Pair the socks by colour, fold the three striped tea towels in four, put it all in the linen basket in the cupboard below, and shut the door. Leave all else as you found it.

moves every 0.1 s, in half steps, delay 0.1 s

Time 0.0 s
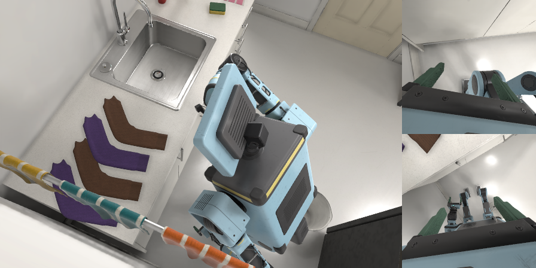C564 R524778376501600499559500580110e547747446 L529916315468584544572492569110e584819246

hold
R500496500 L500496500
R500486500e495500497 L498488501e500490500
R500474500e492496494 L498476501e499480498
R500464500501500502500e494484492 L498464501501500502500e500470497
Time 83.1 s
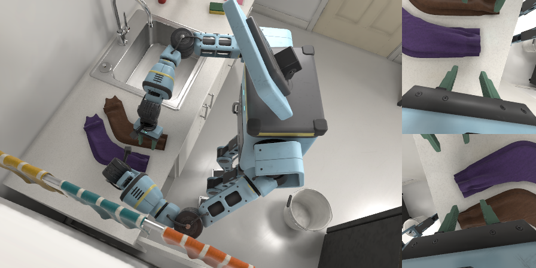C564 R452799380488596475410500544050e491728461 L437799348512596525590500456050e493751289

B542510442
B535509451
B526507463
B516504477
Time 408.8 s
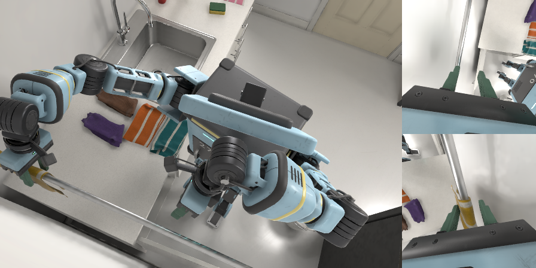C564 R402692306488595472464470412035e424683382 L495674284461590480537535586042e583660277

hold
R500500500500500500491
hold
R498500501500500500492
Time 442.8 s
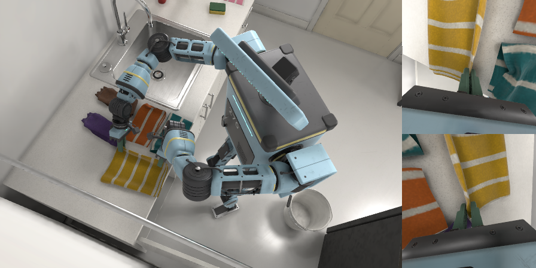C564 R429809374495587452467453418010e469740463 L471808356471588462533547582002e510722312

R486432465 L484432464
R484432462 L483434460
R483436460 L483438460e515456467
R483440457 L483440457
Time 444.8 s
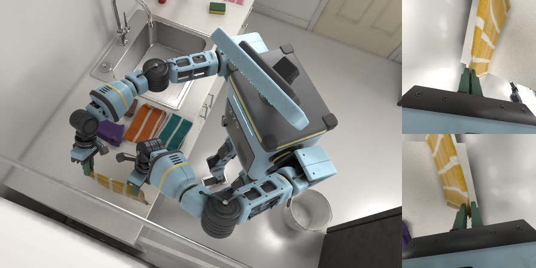C564 R412766332494586449467450420010e470723414 L454766315470586458533550580002e524700284

hold
hold
hold
hold
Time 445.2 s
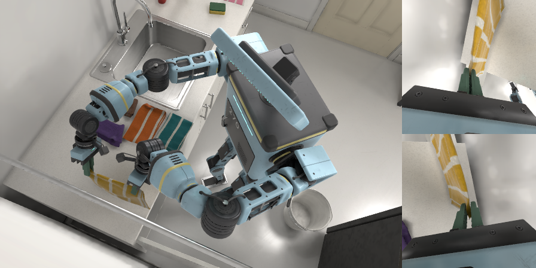C564 R412766332494586449467450420010e470723414 L454766315470586458533550580002e524700284

hold
hold
hold
hold
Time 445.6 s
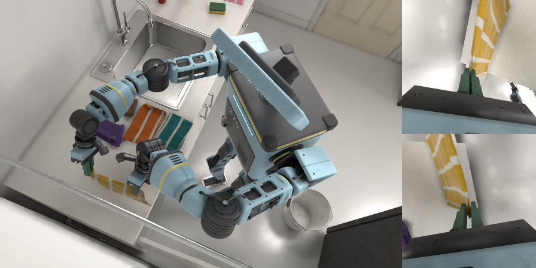C564 R412766332494586449467450420010e470723414 L454766315470586458533550580002e524700284

hold
hold
hold
hold
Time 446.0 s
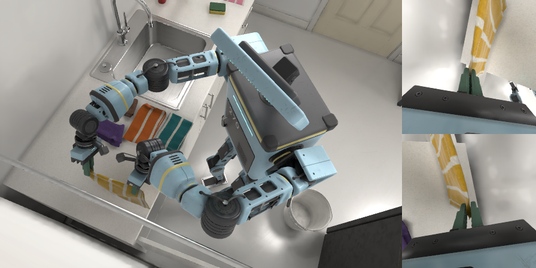C564 R412766332494586449467450420010e470723414 L454766315470586458533550580002e524700284

hold
hold
hold
hold
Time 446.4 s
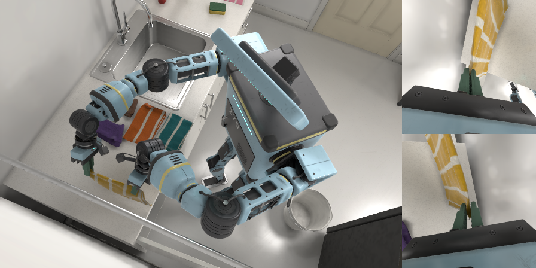C564 R412766332494586449467450420010e470723414 L454766315470586458533550580002e524700284

hold
hold
hold
hold
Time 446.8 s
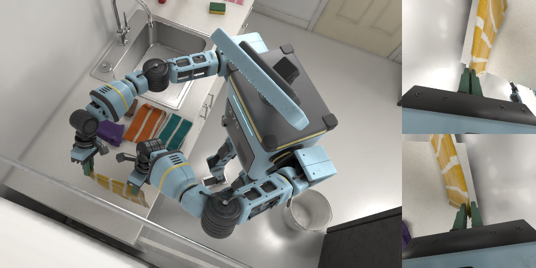C564 R412766332494586449467450420010e470723414 L454766315470586458533550580002e524700284

hold
hold
hold
hold
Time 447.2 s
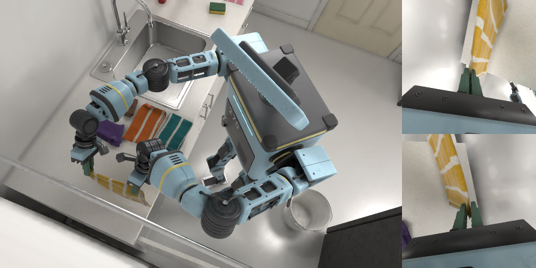C564 R412766332494586449467450420010e470723414 L454766315470586458533550580002e524700284

hold
hold
R509514526 L510514525e493498514
R519528552 L521530550e485502526
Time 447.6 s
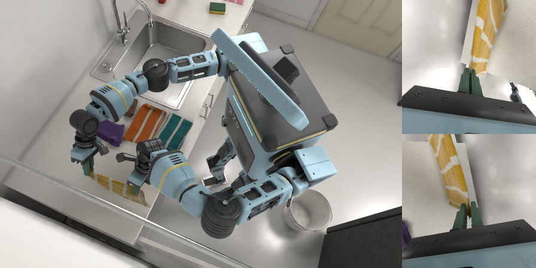C564 R412766332494586449468450420010e468724418 L454766315470586458532550580002e523700286

R523536569 L526536566e480510532
R530540577 L530538577e476514540
R534546579e494514606 L533546581502500499500e473518549
R532558577503500497500e501518592 L534558579503500497500
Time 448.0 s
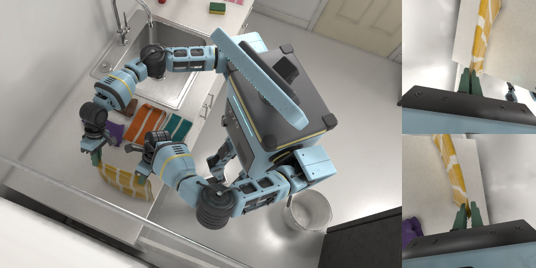C564 R418775348493586449467450420010e465728442 L460774330470586458533550580002e518703294

R530566574505500496500e507524577 L530566574504500499500
R528578568e509530565 L526576566504500499500
R522584562503498497500e510532556 L524584561504500499500
R520590556 L523588556
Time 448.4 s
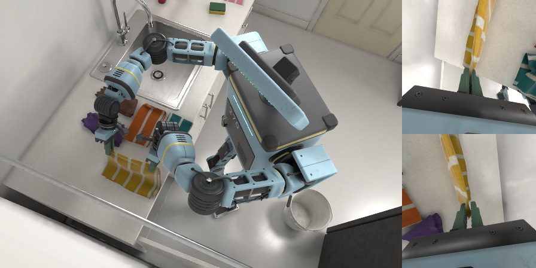C564 R424790363495587451466452419010e467734457 L467790346471587461533548581002e512712305

R519590549 L521588550502502499500
R517584543 L517584543
R514572535 L514572535
R509550526501502502500 L510548525
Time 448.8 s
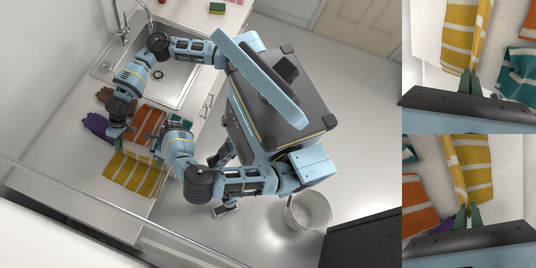C564 R429809374496587451467453418010e470742465 L471809357471588461534547581002e509725314

R506528516 L507528515e498514520
R504510507 L505512506
hold
hold
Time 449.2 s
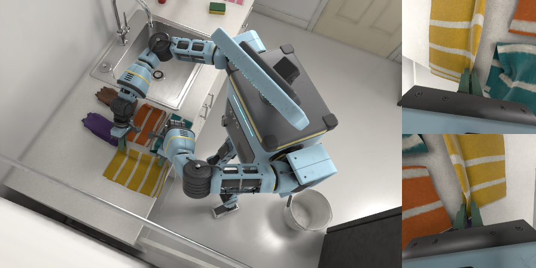C564 R430814377495588452466453418010e471744466 L472813359470587461534548581003e509726317

hold
R499498498
hold
R502500499
R504502502
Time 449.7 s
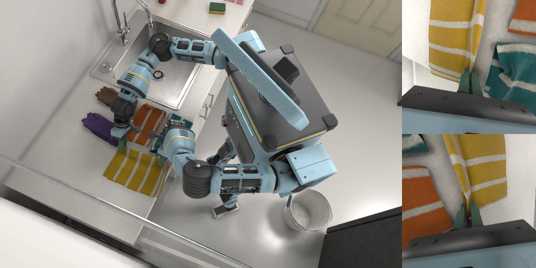C564 R430814377495588452466453418010e471744466 L472813359470587461534548581003e509726317

R507504502e501494504
R504502502
hold
hold
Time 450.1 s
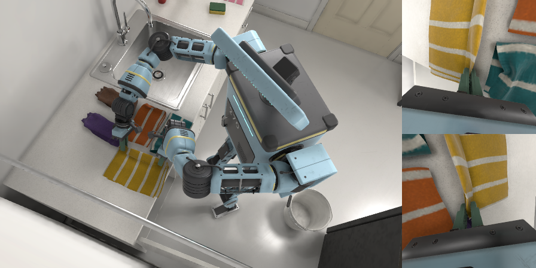C564 R431815377495588452466453418010e471743467 L472813359470587461534548581003e509726317

R500484500 L503492500
R500468503497498500500 L504478502
R499458506 L505466503500498500500
R502460509496500501500 L505464506497498503500
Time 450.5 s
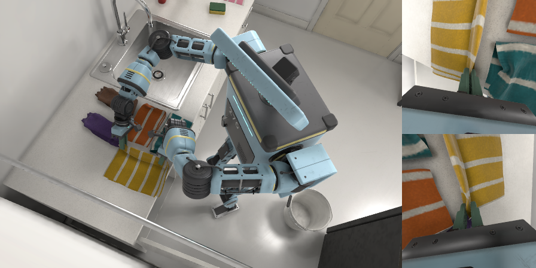C564 R431809378495587451467452419010e471741469 L473809360471588461533547582002e509724316

R503470510 L506472511
R505484512496500501500 L507484515497500500500
R506498516496498501500 L510500518496500501500
R508514522494498502500 L508514522494500502500e499522527
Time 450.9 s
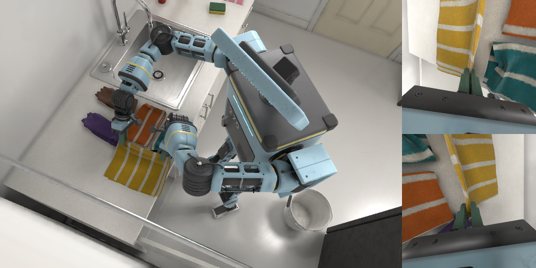C564 R432805380494585448468449420010e472740474 L475805363470586459533550580002e509722319

R508526522 L508524522494500502500e498542520
R507530518 L507528518e499550511
R503526510498502501500 L505526512e501542504
R502518506 L502518506e501530502
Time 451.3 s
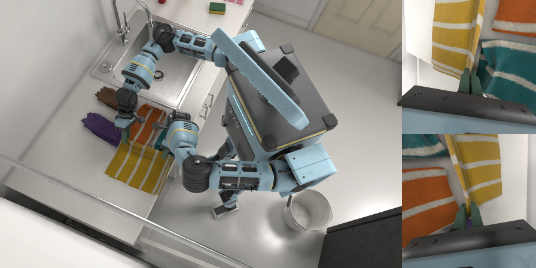C564 R433811384493584446468447421010e475742477 L476811367469585457532552579002e509731322

R500508503 L501510502
hold
hold
hold
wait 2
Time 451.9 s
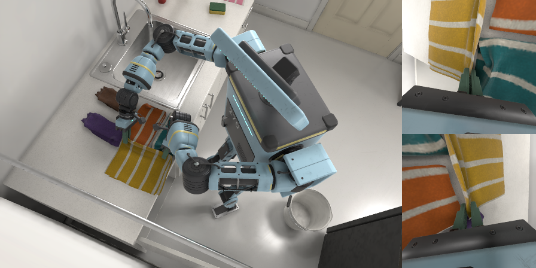C564 R433812385493584446468447422010e475743477 L476812367469585457532552579002e509733322

L504502502
L507502502
L508504504
hold
R500500500
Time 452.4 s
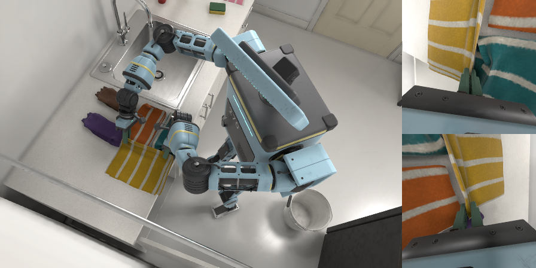C564 R434812384493584446468447422010e475743477 L477812368469585457532552579002e509734323

L502500499
hold
R498500501500500500508 L502500499500500500510
R500500503 L501498502500500500507
R501498504500500500510 L503496503500500500516
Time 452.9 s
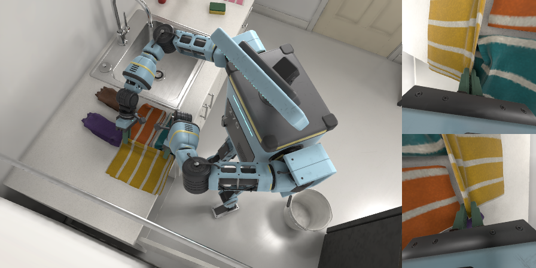C564 R434812384493584446468447422012e475743478 L477812368469585457532552579002e509733322

R501498504500500500505 L504494505
R503496503500500500504 L501494504500500500526
R503498503 L501494504
R502494506500500500509 L502492506500500500510
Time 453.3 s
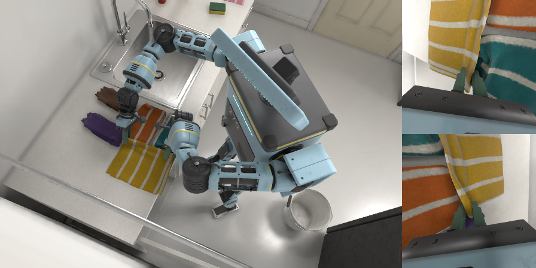C564 R434811385493584446468447422026e475742478 L478811368469585457532552579028e509733323

R505474509 L505474509
R506452513500500500508e505472519 L506454513500500500507
R506446513502502499500 L506448513499502498500
R506454511502508496500 L505456512500508497500
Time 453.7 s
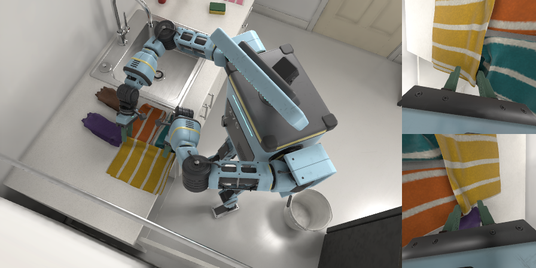C564 R435804388493584446468447422040e476738482 L479804371469585457532552579040e509729323

R504472505501518492500 L498472504502520493500
R501488502501526489500 L493490498504528489500
R503498497501530486500 L489498493505530488500
R505496493501530486500 L487498487504530489504
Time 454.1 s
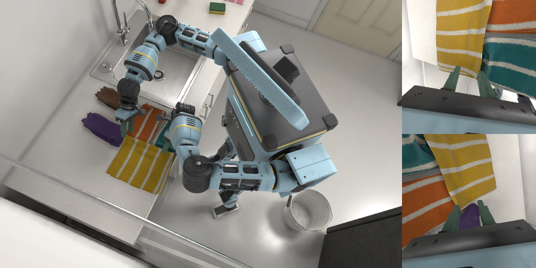C564 R435799389490585448453450427040e477736483 L478799371468588464548548574040e509726318

R508496494503530487500 L484498484504532489500
R508498494503530487500 L483498483505532488500
R511500491501530486500 L481500480505532488500e507488461
R511500491501530486503 L477500478504530489500
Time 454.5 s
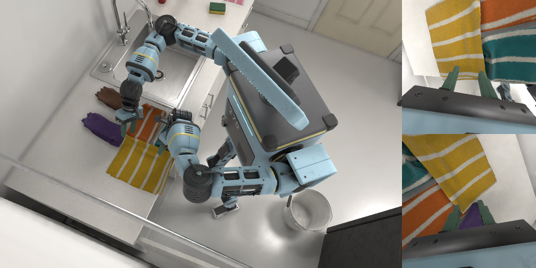C564 R437798387487587452433457440040e476735482 L475799368468591475568540561044e510724310

R512498490503530487500e491488486 L474498475504530489500
R514498489503530487500 L474498475505530488503
R515498487503532487500 L474500472504532489500
R515500487503532485500 L473500470504532489500
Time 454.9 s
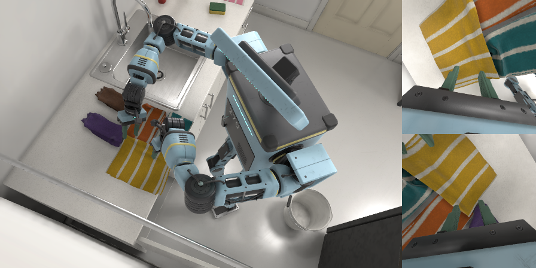C564 R440798385485589457417465457043e474733479 L469798362472595485584532544047e512723301

R514500486501530486500 L470498470505532488500
R514500486503530487500 L469498471505532488500
R517500486503530487500 L469500471504532489500
R519500485501530486500 L471500472504530489503
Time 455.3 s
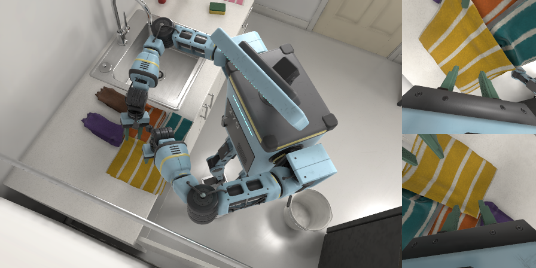C564 R443798382484591463406474477043e472733475 L463798356478597494594523524047e514725295

R519500485501530486500 L470500473504530489500
R517500483503530487500 L470500473504532489504
R517500483504530486500 L471500475504532489500
R517500483503530485503e491494474 L472500476504532489500
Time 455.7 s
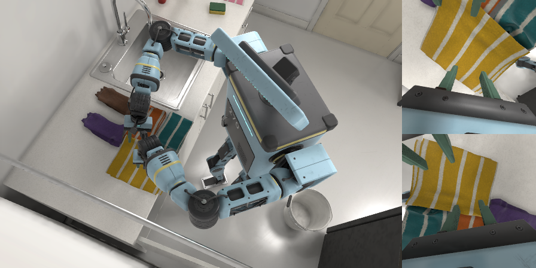C564 R447798378485594468401484500043e470733470 L456798350486599502599514501051e514728293

R517500483501530486500 L473500480504532489500
R516502482503530487500 L475498482504532489500
R514502483503530487500 L477500485504532489500
R514502483503530487500 L476502486504530489503
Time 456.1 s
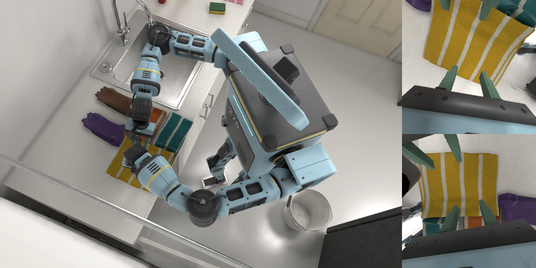C564 R451798375488596473403494522046e468733464 L451798345496600507597505478051e513731296

R516510482501524489500 L478512492504524492500
R513522481501516492500 L482526494502518493500
R509530482500508497500 L485538497500510497500
R504530486 L487542500
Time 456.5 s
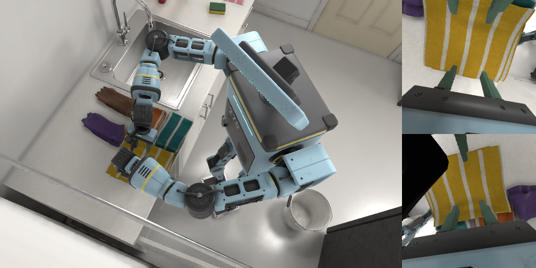C564 R453801371490597476407500538046e467736459 L446802344504599510593500462054e512736304

R502520493500500500500 L492528499
hold
hold
hold
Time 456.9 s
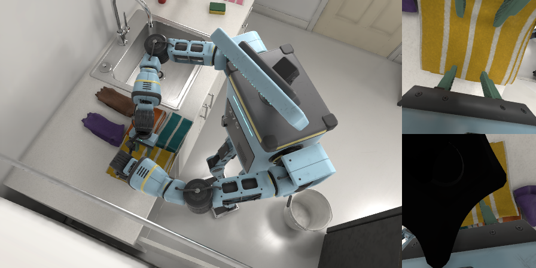C564 R454804369490597476408500538046e467737458 L445807344504599510592500462054e511738306

R504516505502496499500 L503512497500496500500e500498500
R508530506503494497500 L503522497497494500500
R509536508504494499500 L503526497497494500500
R508532506504494499500 L503524497498494501500
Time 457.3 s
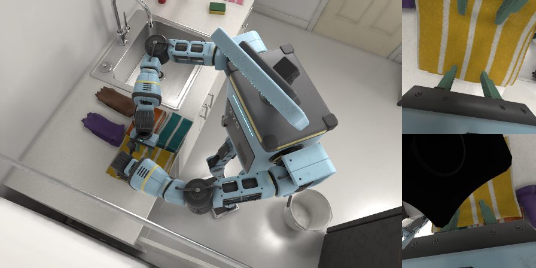C564 R455808370492597477406500535046e467739457 L445810343503600509593500464054e511739306

R504528505e501506494 L503520497
R501526502 L502518499500498500500
R500522500 L500516500
R500522500 L500516500
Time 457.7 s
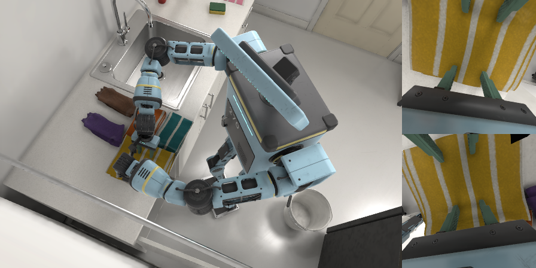C564 R456814371493597479406500533046e468741457 L446814343503600508594500467054e512741306

R499512498 L500510500500500500497
hold
hold
hold
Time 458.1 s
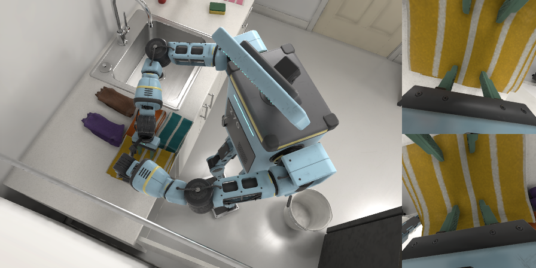C564 R456816371493597479406500533046e468742456 L446815343503600508594500467052e512741307

hold
R500510500500498500494 L500510500500500500494
hold
L500510500
hold
